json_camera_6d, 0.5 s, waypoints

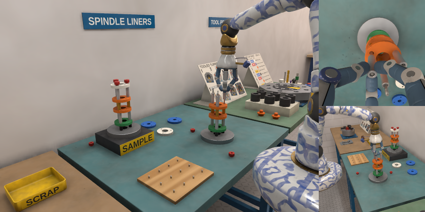R 286 -76 1031, 1 95 31, -98 7 -19, 9, tips 0 -12 146, 11 6 147, -12 7 146. Base. Camera 1289, -4 -96 -29
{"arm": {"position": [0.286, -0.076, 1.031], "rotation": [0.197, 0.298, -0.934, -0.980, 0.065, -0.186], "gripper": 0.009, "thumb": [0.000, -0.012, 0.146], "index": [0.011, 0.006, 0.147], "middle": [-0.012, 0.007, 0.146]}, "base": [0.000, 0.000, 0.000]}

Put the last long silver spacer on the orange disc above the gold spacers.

{"arm": {"position": [0.287, -0.056, 1.037], "rotation": [0.197, 0.301, -0.933, -0.980, 0.065, -0.186], "gripper": 0.000, "thumb": [0.000, -0.009, 0.145], "index": [0.007, 0.003, 0.144], "middle": [-0.007, 0.004, 0.144]}, "base": [0.000, 0.000, 0.000]}
